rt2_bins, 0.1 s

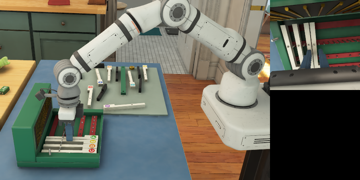R 708 163 933, 0 0 -100, -10 -99 0, 19. Camera 647 1046 1571, -15 -87 -47, -99 14 5

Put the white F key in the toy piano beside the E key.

0 128 128 129 128 128 128 196
